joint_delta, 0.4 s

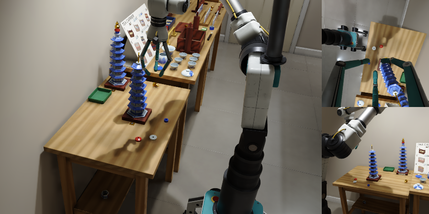R joints 143 31 -107 123 128 -78 102, 442 -45 342, 1 0 -100, 94 -35 1, 40, tips 0 -27 199, 23 13 200, -23 13 199. Torso joints 275. Base. Camera 152 1132 979, 18 -81 -55, -97 -25 6

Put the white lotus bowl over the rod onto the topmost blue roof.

R387490454592337597359499t500500500i500500500m500500500
